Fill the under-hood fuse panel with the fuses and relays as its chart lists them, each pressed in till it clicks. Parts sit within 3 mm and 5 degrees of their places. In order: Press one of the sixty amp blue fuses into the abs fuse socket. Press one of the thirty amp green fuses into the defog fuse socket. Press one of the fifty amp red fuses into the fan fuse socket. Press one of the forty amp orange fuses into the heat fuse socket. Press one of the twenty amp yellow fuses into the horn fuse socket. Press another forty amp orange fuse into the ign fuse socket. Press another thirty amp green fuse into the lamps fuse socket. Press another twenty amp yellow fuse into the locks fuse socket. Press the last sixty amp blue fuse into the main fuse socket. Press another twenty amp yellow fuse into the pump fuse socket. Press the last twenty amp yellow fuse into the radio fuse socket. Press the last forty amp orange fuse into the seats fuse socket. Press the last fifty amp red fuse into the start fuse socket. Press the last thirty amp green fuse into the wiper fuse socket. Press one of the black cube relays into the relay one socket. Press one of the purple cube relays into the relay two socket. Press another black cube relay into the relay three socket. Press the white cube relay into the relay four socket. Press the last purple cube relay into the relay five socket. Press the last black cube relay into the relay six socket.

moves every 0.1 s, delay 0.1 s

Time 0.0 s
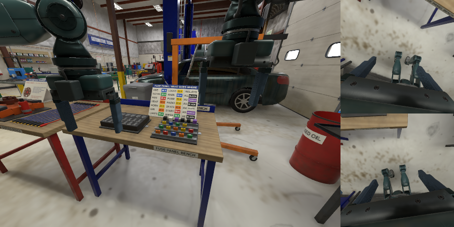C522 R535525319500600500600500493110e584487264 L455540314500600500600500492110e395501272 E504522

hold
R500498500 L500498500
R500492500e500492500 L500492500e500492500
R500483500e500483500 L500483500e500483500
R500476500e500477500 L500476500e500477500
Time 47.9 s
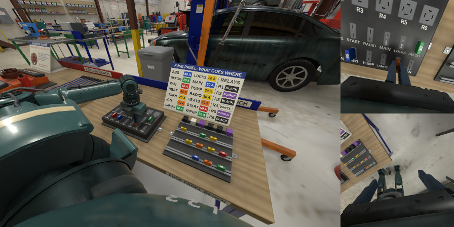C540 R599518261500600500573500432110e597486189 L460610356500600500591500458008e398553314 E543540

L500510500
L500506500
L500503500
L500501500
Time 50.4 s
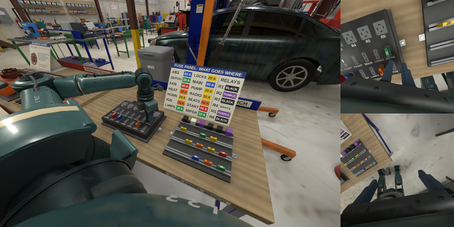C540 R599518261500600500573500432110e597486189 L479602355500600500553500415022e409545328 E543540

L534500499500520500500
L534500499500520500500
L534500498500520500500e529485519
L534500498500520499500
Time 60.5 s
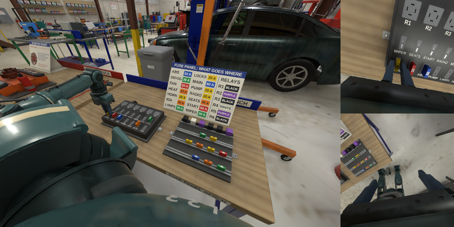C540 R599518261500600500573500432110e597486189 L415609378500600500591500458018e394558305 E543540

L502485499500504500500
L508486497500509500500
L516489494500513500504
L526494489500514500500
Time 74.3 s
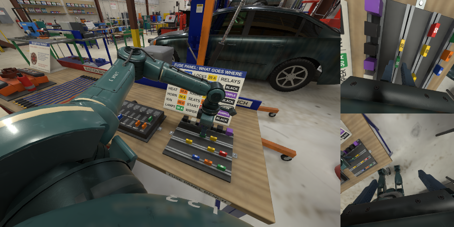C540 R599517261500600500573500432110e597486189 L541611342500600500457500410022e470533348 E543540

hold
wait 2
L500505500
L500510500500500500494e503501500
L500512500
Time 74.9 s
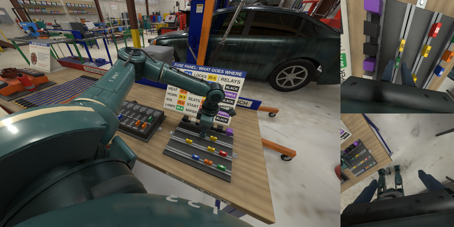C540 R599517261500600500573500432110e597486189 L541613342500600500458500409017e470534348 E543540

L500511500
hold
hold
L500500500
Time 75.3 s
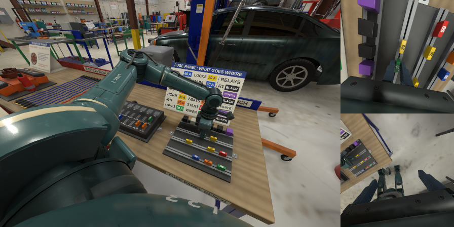C540 R599518261500600500573500432110e597486189 L541616342500600500458500409016e471535348 E543540

L500500500500500500484
hold
hold
hold
hold
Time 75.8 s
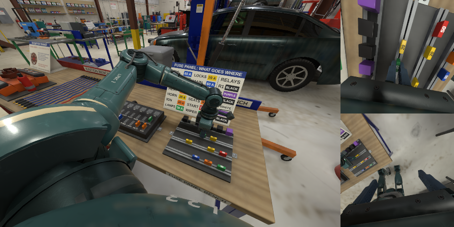C540 R599518261500600500573500432110e597486189 L541616342500600500458500409008e471535348 E543540

hold
L500496500
L500491500
L500484500500498500500
L499479500500496500500
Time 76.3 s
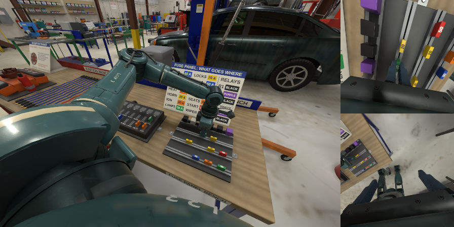C540 R599518261500600500573500432110e597486189 L541612342500600500459500409008e470534348 E543540

L495475501500491500500
L488473502500486500500
L478475504500483500500e475486498
L468479507500482500500
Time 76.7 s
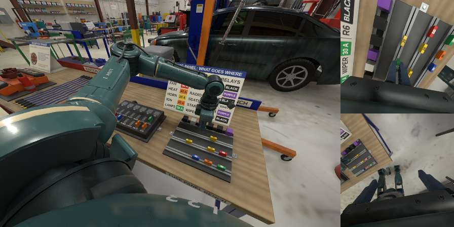C540 R599518261500600500573500432110e597486189 L536601343500600500476500403008e463529348 E543540

L459486508500481500500
L454493509500481500500
L451498510500481501500
L451499510500481501500
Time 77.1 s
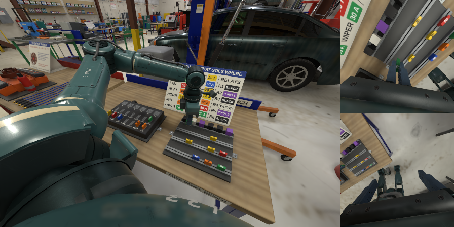C540 R599517261500600500573500432110e597486189 L518597347501600500503500400008e443529346 E543540

L450500510500481501500
L451500509500481501500
L452500509500481500500
L451500510500481500500
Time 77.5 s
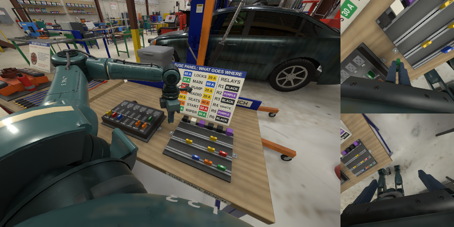C540 R599517261500600500573500432110e597486189 L497597351500600500531500405008e422537338 E543540

L451500510500481501500
L452500510500482501500
L451500510500481501500
L451500510500481501500
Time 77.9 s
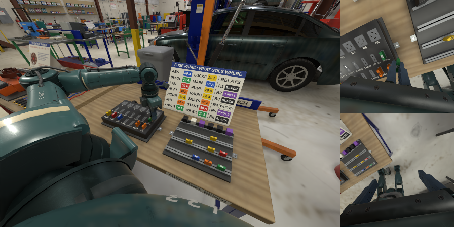C540 R599517261500600500573500432110e597486189 L476597355500600500556500417008e407546326 E543540

L451500510500481501500e477524470
L454501509500481500500
L460504508500481500500
L467508506500481501500
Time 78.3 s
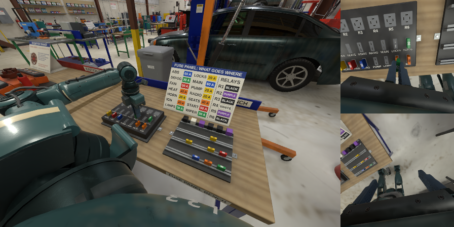C540 R599518261500600500573500432110e597486189 L457598359501600500577499436008e398555313 E543540

L479511504500482501500
L488512503500483501500
L495513501500488500500
L498512500501493500500e499506496
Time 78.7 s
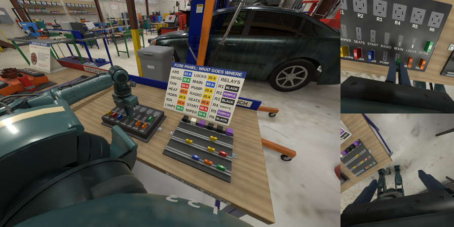C540 R599518261500600500573500432110e597486189 L450603360500600500590500455008e396557310 E543540

L500510500e500505498
L501506500
L500503500
L500501500
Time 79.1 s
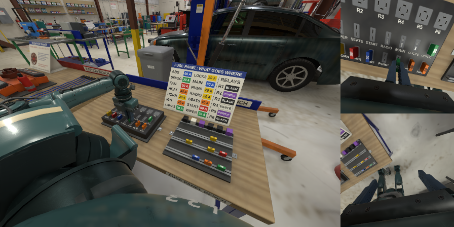C540 R599518261500600500573500432110e597486189 L450606360500600500591500458008e396558309 E543540

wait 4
L501501500
L501502500
L500504500
L500505500
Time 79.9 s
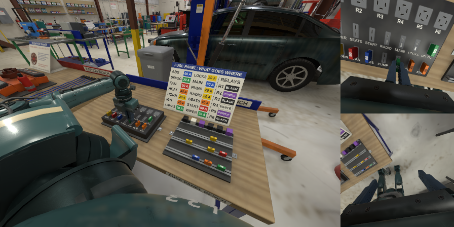C540 R599518261500600500573500432110e597486189 L451607360500600500591500458008e396558309 E543540

L500505500
L500505500
L500507500
L500508500
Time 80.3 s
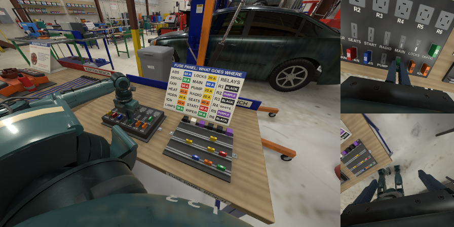C540 R599518261500600500573500432110e597486189 L451609360500600501591501458008e396558309 E543540

L500508500
L500509500
L500510500
hold
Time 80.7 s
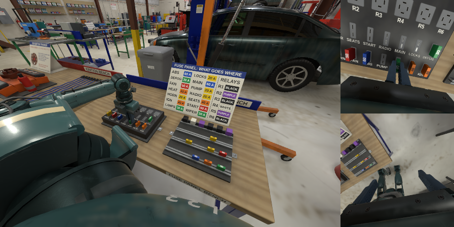C540 R599518261500600500573500432110e597486189 L451610361500600501591501458008e395558309 E543540

L500504500
L500502500
L500500500
L500499500
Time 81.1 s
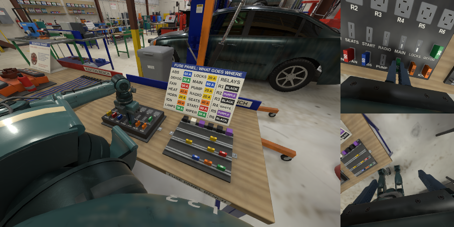C540 R599518261500600500573500432110e597486189 L451610360500600500591500458008e395558309 E543540

hold
hold
L500498500500500500510
hold
hold
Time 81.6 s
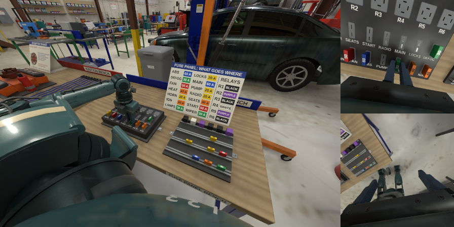C540 R599518261500600500573500432110e597486189 L451610360500600500591500458018e395558309 E543540

hold
L500499500
L500496500
L500491500
L501486500500502500500
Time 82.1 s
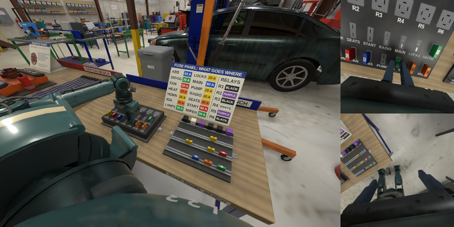C540 R599518261500600500573500432110e597486189 L451608360500600500591500458018e395558309 E543540

L503485499500506500500
L507487497500512500500
L514491495499517500504e504498508
L523495492499519500500e507496513
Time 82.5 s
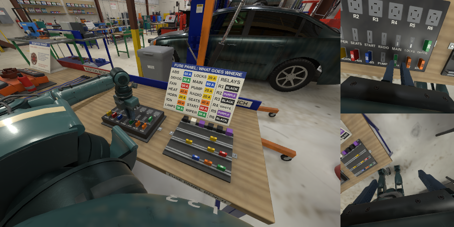C540 R599518261500600500573500432110e597486189 L454602359500600500583500444021e396557311 E543540

L531498489500520500500
L537500486500521500500
L540500484500521500500
L542501484500520499500
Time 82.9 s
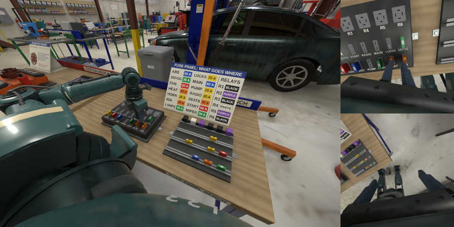C540 R599518261500600500573500432110e597486189 L468602353499600500562501422022e401551320 E543540

L542500484500520499500
L542500484499520500500
L542500484499520500500
L541500485500520499500
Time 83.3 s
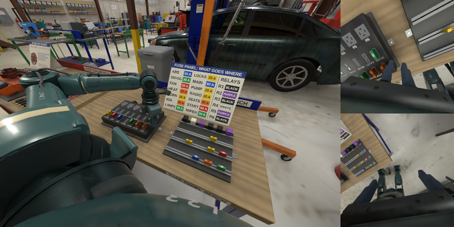C540 R599518261500600500573500432110e597486189 L486602347499600500537500407022e413542332 E543540

L541500485500520499500e536477524
L542500484500520499500
L542499485500520499500
L541500485499520500500
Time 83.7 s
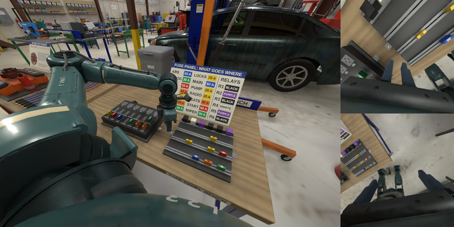C540 R599518261500600500573500432110e597486189 L503602340500600500508500400022e430533341 E543540

L540502485500520500500
L537506486500520499500
L531509488500520499500e535494508
L523512492500520499500e528497505
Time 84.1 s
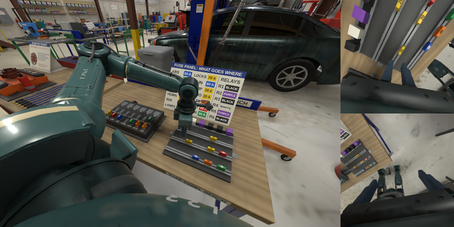C540 R599518261500600500573500432110e597486189 L519604334500600500479500402022e448529347 E543540

L514514495500518500500
L506514498500514500500
L502511499500509499500
L500508500
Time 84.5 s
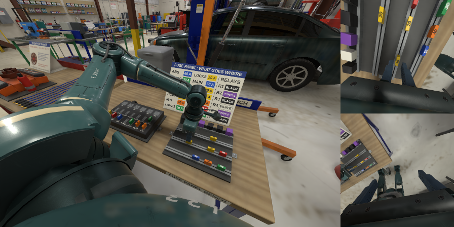C540 R599517261500600500573500432110e597486189 L523610333500600500458500409022e453530348 E543540

hold
L500502500
hold
hold
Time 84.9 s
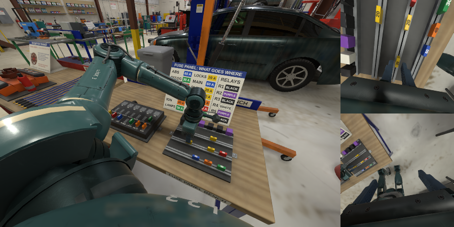C540 R599517261500600500573500432110e597486189 L523611332500600500458501409022e453531348 E543540

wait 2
L500505500
L500510500500500500494
L500513500
L500512500
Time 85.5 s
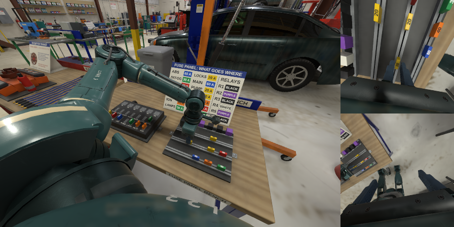C540 R599517261500600500573500432110e597486189 L523614332500600500458500409016e454532348 E543540

hold
L500502500
hold
L500500500500500500484
hold
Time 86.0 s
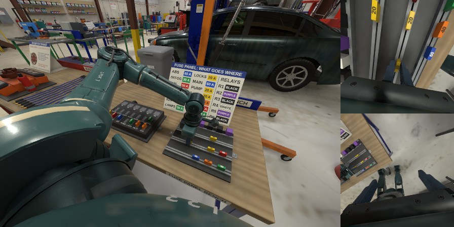C540 R599517261500600500573500432110e597486189 L523616333500600500458501409016e455533348 E543540

hold
hold
hold
hold
L500496500
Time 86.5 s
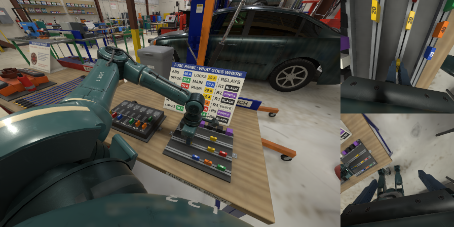C540 R599517261500600500573500432110e597486189 L523616333500600500458501409008e455533348 E543540

L500492500
L500485500500499500500
L500479500500497500500
L497474502499491501500e492487497
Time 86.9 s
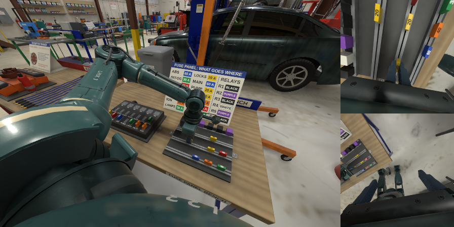C540 R599518261500600500573500432110e597486189 L523610332500600500460501408008e453531348 E543540

L493473505500486501500
L486474509500482500500
L479479513500481500500
L474486516500481500500
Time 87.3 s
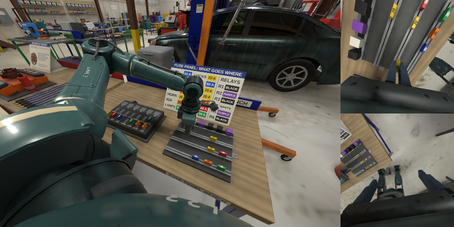C540 R599518261500600500573500432110e597486189 L517600336500600500483500402008e444528346 E543540

L471493518500481500500
L469497519500481500500
L468499520500482501500
L468500520500482501500
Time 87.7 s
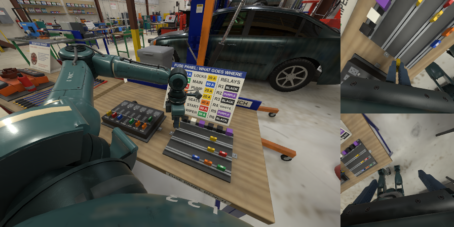C540 R599518261500600500573500432110e597486189 L505598344500600500510500401008e430533341 E543540

L469501519500481501500
L469501519500481501500
L469500520500481500500
L469500520501481500500
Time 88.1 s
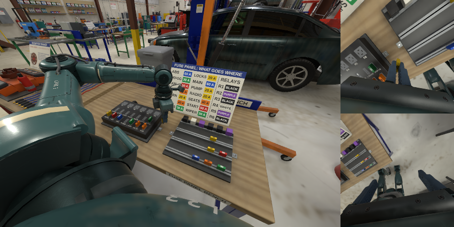C540 R599518261500600500573500432110e597486189 L491598352500600499537499407008e418538335 E543540

L469500519501481501500
L469500519500481501500
L469500519500481500500
L469500519500481500500
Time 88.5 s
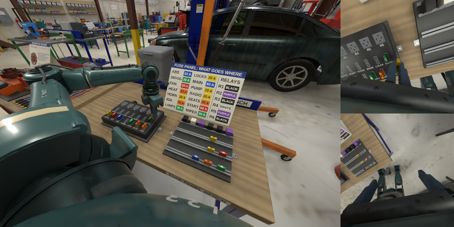C540 R599518261500600500573500432110e597486189 L478598360500600500561500421008e410544329 E543540

L470501519500481500500
L474504516500481501500
L479507513501481501500
L487510509501482501500e496506494
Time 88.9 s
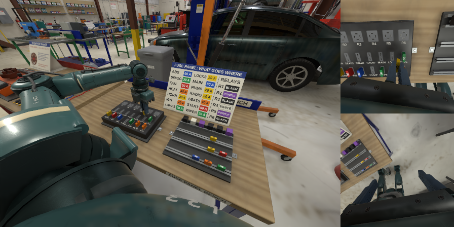C540 R599518261500600500573500432110e597486189 L467599367500600500581500441008e406547325 E543540

L493513505500483500500e499505497
L497513502500488500500
L499512500501493500500
L500510499
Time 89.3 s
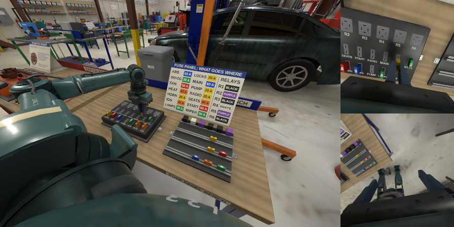C540 R599518261500600500573500432110e597486189 L465605369500600500590500457008e405548324 E543540

L500507500500499500500
hold
hold
hold
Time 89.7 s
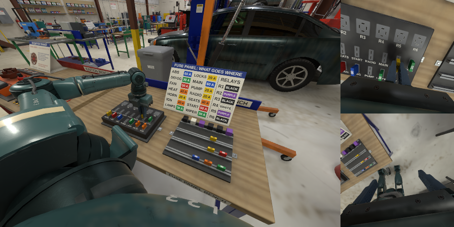C540 R599518261500600500573500432110e597486189 L465606369500600500591500458008e405548324 E543540

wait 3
L501501499
L501502499
L501504500
L500505500
L500505500
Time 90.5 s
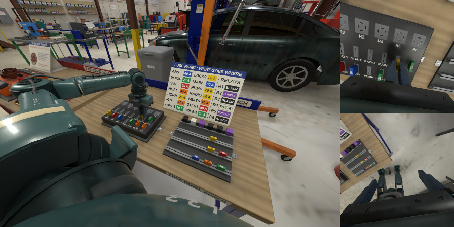C540 R599518261500600500573500432110e597486189 L466607369500600500591500458008e405548324 E543540

L500505499
L500506500
L500508499
L500508499
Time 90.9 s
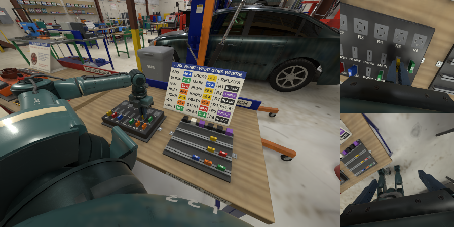C540 R599518261500600500573500432110e597486189 L466609369500600501591501458008e405548325 E543540

L500509499
L500510499
hold
L500503499
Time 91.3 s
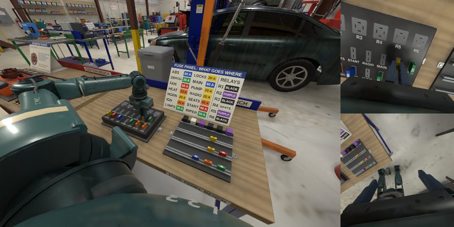C540 R599518261500600500573500432110e597486189 L466610369499600501591501458008e405548325 E543540

L500501499
L500499499
L500498499
hold
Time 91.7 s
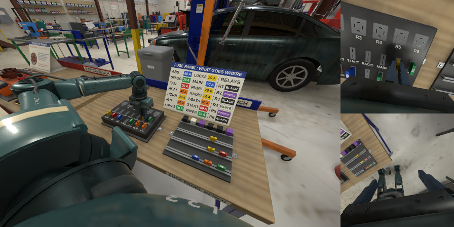C540 R599518261500600500573500432110e597486189 L466610369500600500591500458008e405548324 E543540

hold
L500500500
hold
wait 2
L500500499500500500510
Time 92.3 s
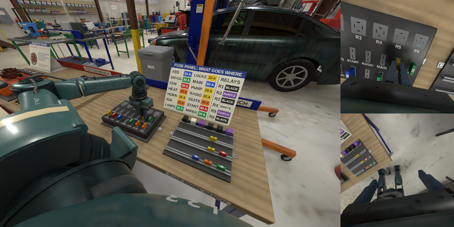C540 R599518261500600500573500432110e597486189 L466610369500600500591500458008e405548324 E543540

hold
hold
hold
L500498501
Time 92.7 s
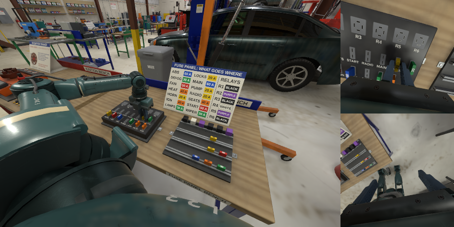C540 R599518261500600500573500432110e597486189 L466610368500600500591500458018e405548324 E543540

L500494500
L500490500
L500487500500502500500
L502485499500505500500
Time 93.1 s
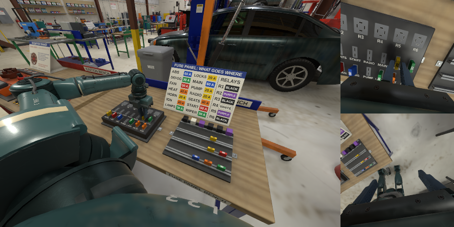C540 R599518261500600500573500432110e597486189 L466606369500600500590500457018e405548324 E543540

L506486495499511500500
L511490490499516500504
L518495484500519500500
L525499478500520500500
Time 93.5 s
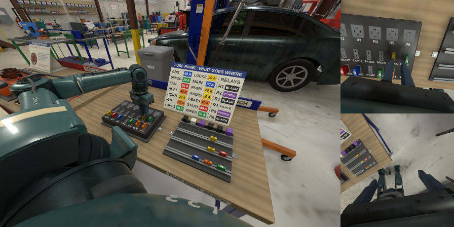C540 R599518261500600500573500432110e597486189 L470602364500600500579500439022e406547325 E543540

L531500473500520500500
L534500470500520500500
L535500468500520500500
L536500467499520499500
